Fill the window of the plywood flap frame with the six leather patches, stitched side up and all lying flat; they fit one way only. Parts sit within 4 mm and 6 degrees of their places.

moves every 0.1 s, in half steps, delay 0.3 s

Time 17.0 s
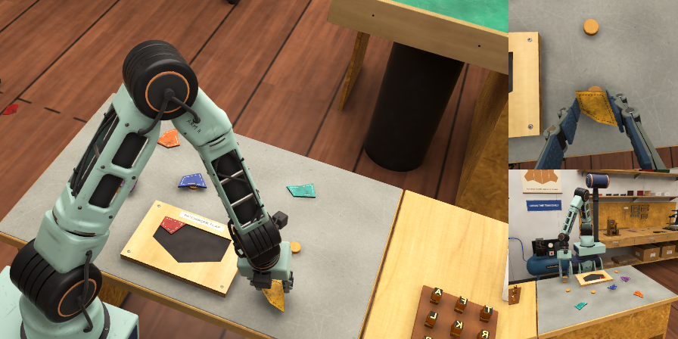C545 R539791450521594528597483485046e481649434

R412488578478434501500e438500537
R408494574479432503500e442506539
R403500569479432503500e447508537
R401508564479432501500e451512534
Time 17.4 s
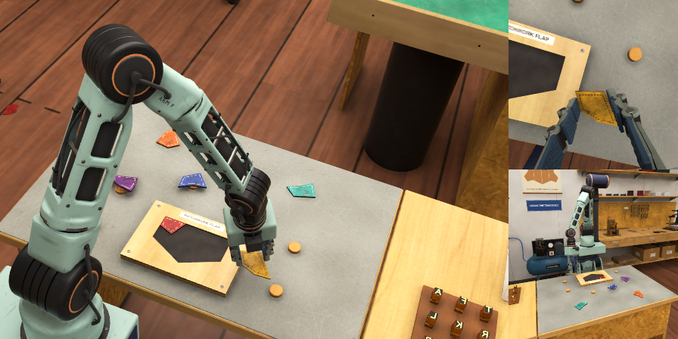C545 R526784464511597521596484524046e468645437

R406514559481436502500e457516535
R418526548486446502500e469520538
R437536535488460501500
R467538518495478502500
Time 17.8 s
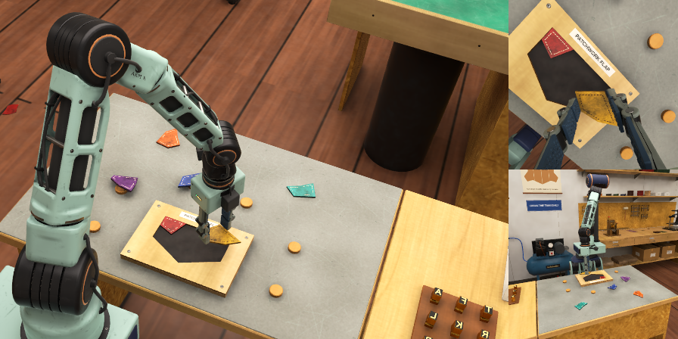C545 R506784479502600508571493570046e455646445

R491530505
R500518500
R500508500
R500504500
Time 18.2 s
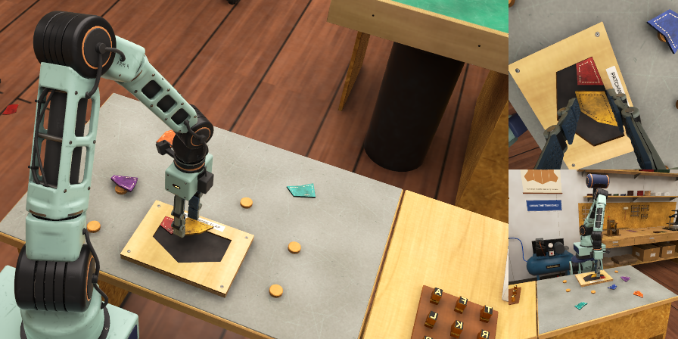C545 R492791487500600498547501588046e450651453

hold
hold
hold
R500502500
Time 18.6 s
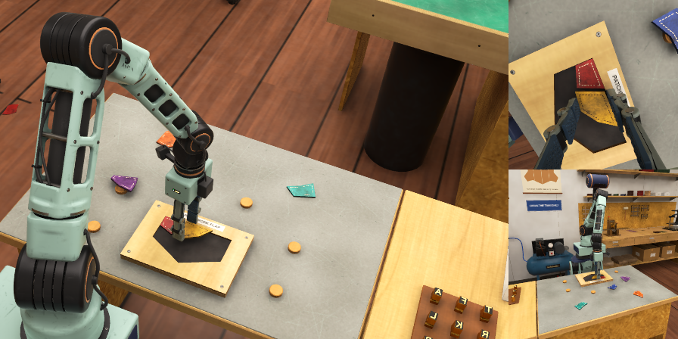C545 R492793487499600499547501588046e452652455

R500506500
R500508500
R500508500
R499506502
hold
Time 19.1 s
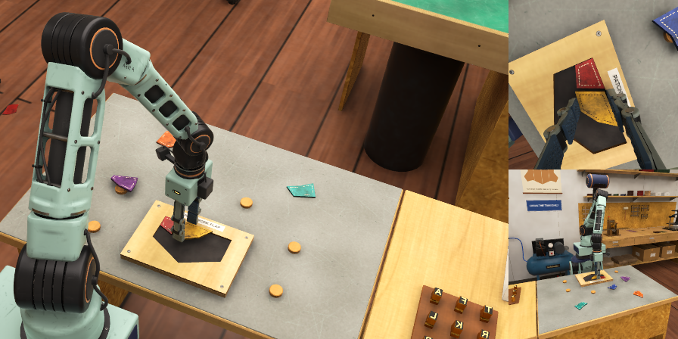C545 R492794487499600499547501588046e452653455

R499500502
R499500502
hold
hold
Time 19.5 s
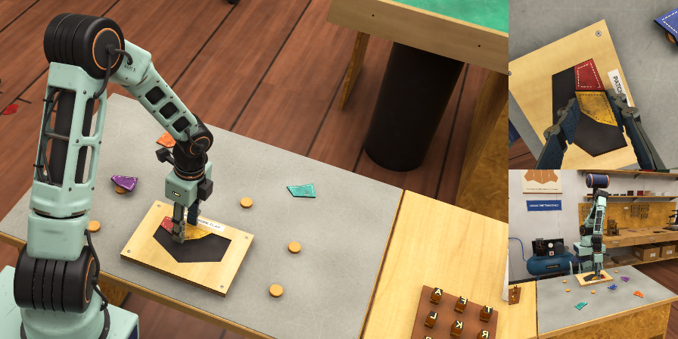C545 R492795487499600499547501588046e452653456

hold
R500500500502500501510
hold
hold
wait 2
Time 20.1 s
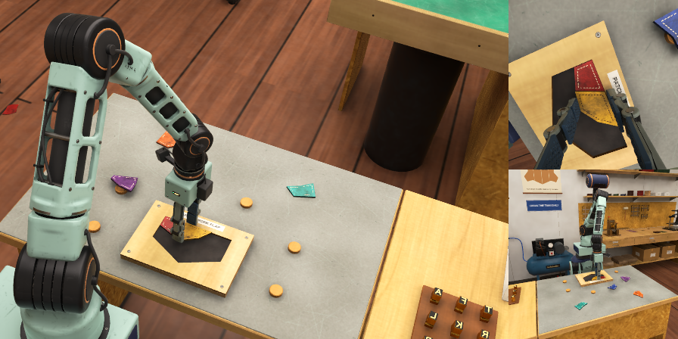C545 R492795488499600500547501588050e453653456

hold
R500482500
R500464504501502498500
R500450524506512496500
R500444547517524492505
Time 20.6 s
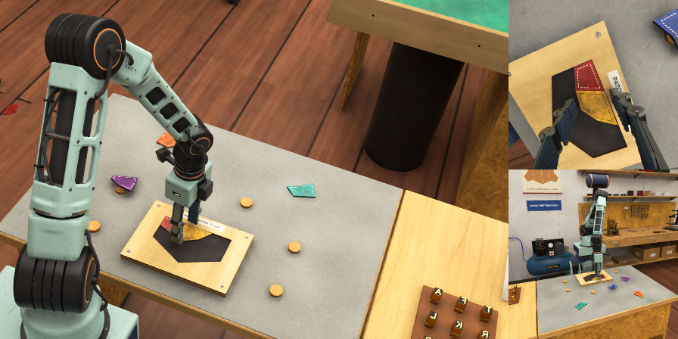C545 R492795488499600500547500588056e453653456

R501448569534534489500
R502458580548542487510
R504472590547548494500
R503484597539550501508
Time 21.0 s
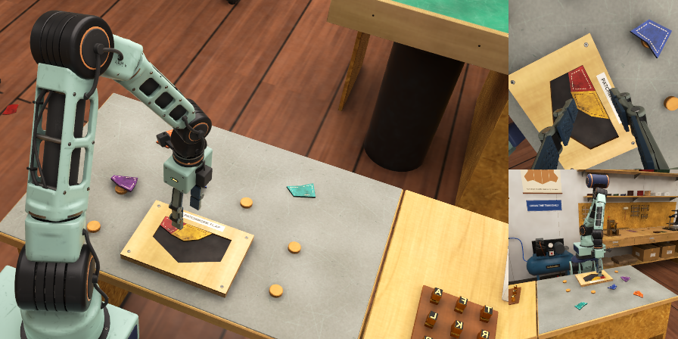C545 R492785493502600506555493584059e449648449

R502500585515542511500
R499514568491534520506
R498524552472526522500
R500530538459520521500
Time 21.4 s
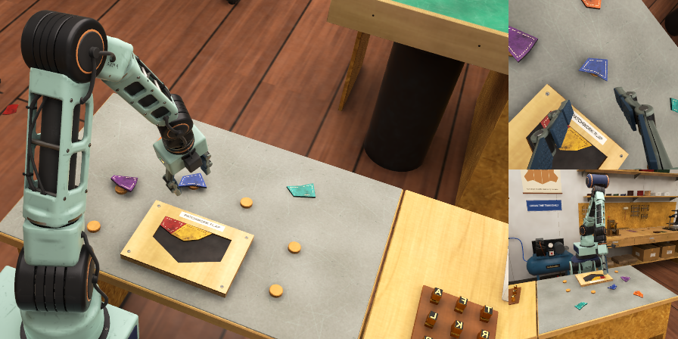C545 R493779512515593535578467553074e449645444

R501538522459514516500
R500542513467510513500
R500538504483506508500
R499532502
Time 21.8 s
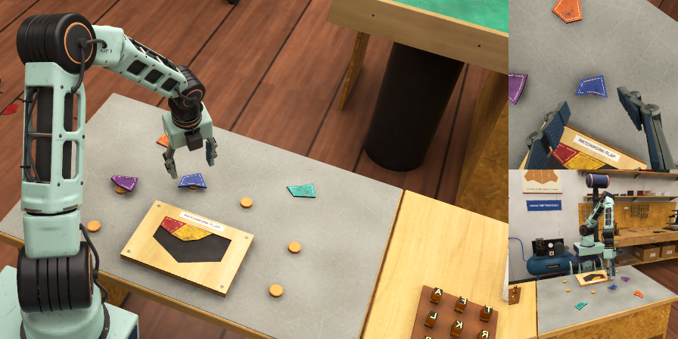C545 R493783524506599515591488539080e441659463

R498518499500500500500
R500510500
hold
hold
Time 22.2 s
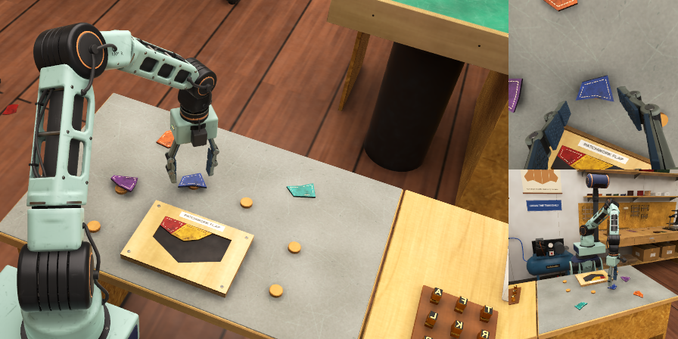C545 R493791526501600499594500535080e442671474

hold
R500510500
R500520500
R500522500
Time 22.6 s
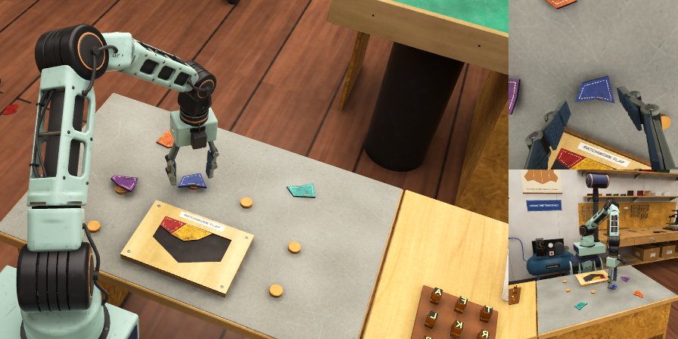C545 R493793526501600499594500535080e443672474

R502516501500500500496
R502510501
R500506500
hold
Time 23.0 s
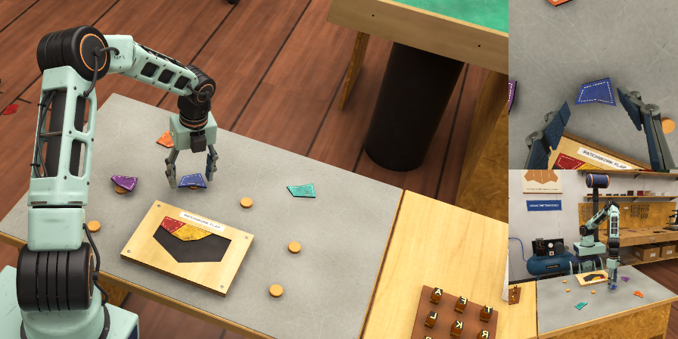C545 R493796526501600499594500535080e443673475

hold
R500500500
hold
hold
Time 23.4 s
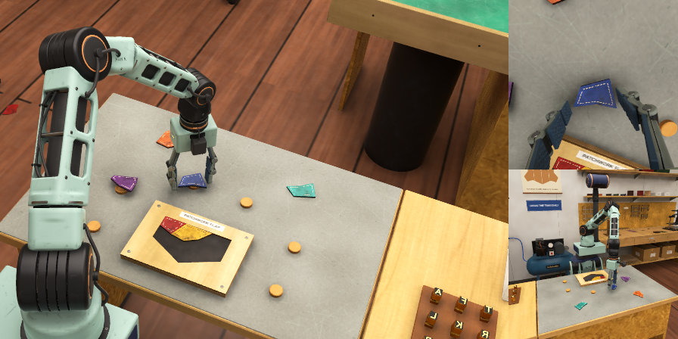C545 R493797526501600499594500535076e444674476

hold
R500500500500500500485
hold
hold
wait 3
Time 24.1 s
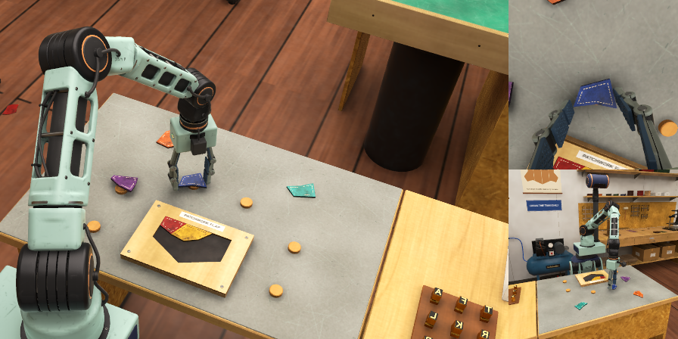C545 R493797526501600499594500535066e444674476

R500500500500500500494
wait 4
R500484500502500501500e492492494
R501466498505500498500
R504454491519504493500
R507454481532510489500
R512456466542516487500
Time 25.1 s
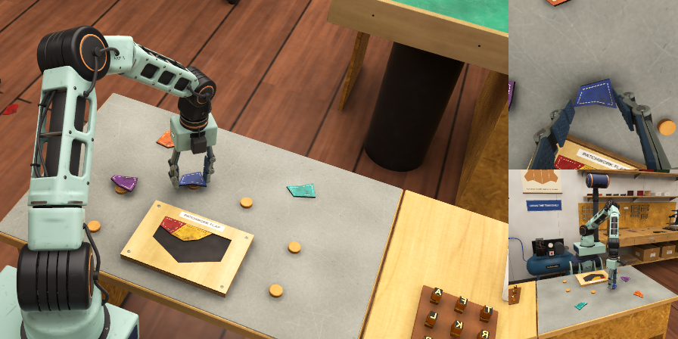C545 R493795526501600500594499535066e443673475

R519460451544522486500
R529466425533532491500
R534474405520540500500
R532492404497540512500
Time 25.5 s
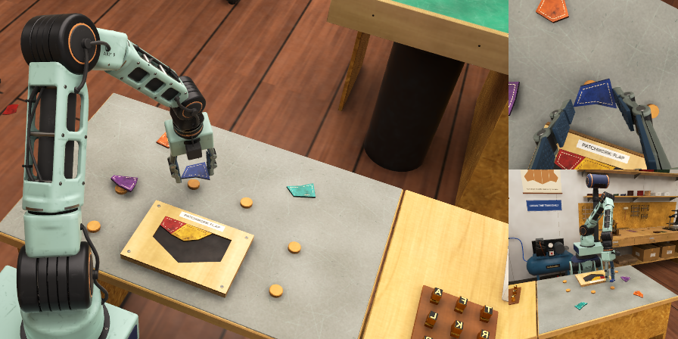C545 R495785521511596525595483525066e442658462

R530508408476540522500
R531522406460542528500
R534528405456542528500
R528536416465536523500
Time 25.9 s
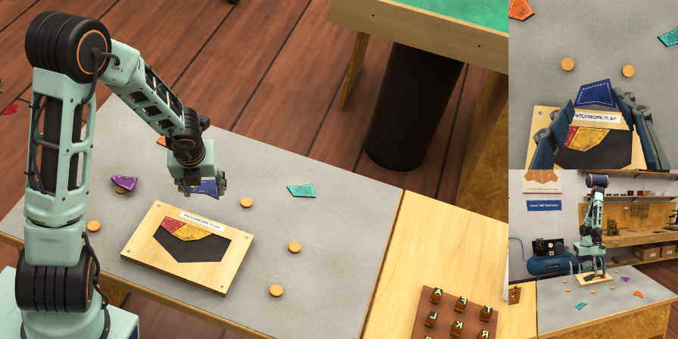C545 R501781501516594529599484495066e449645444

R520542434478528514500
R511538463489514506500
R502530486
R501518498
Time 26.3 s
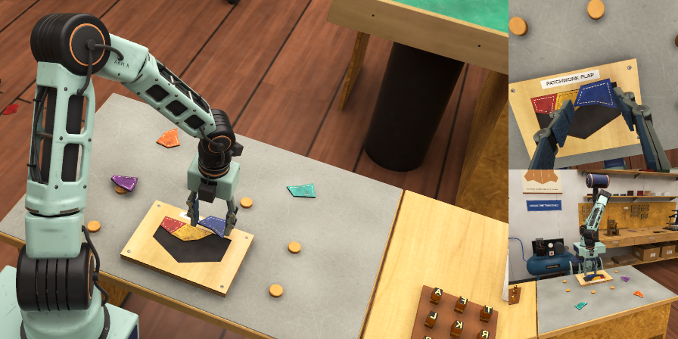C545 R507788482502600501595498469066e447654457

R500510500
hold
hold
hold
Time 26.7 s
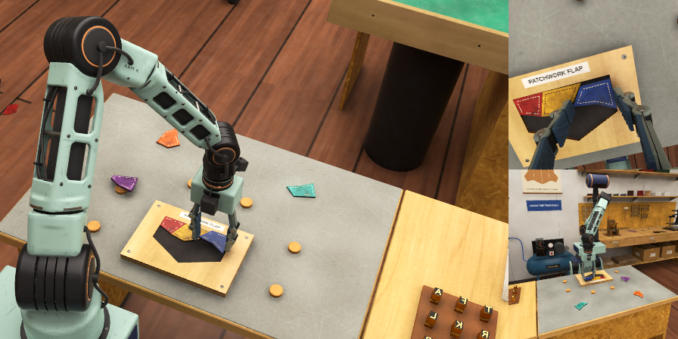C545 R508793479501600498594499465066e450658462

R500502500501502498500
R500506500
R500510500
R500512500
hold
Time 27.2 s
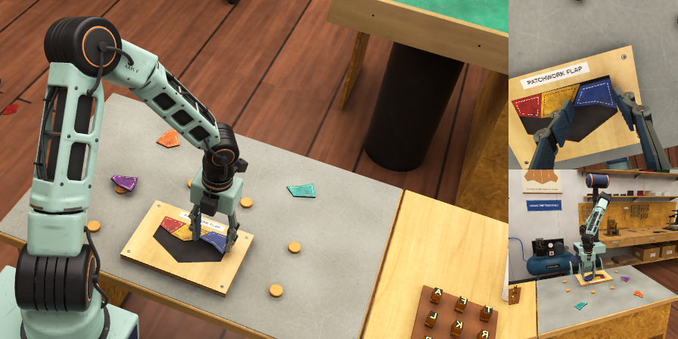C545 R508794479502600499594498465066e450658462

R503502504
R505500504
hold
hold
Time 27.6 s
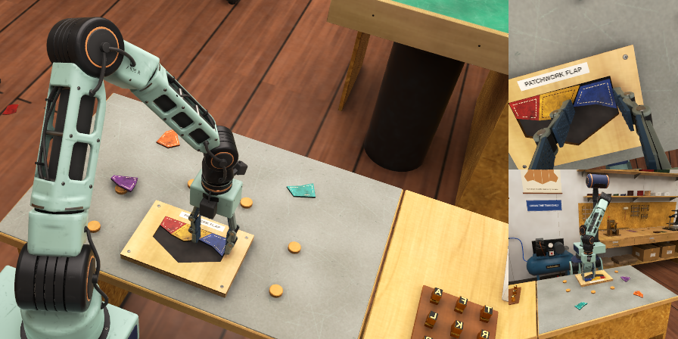C545 R508796479501600498594498465066e451659463

R502500501
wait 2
R499500502500500500510
hold
R500500500
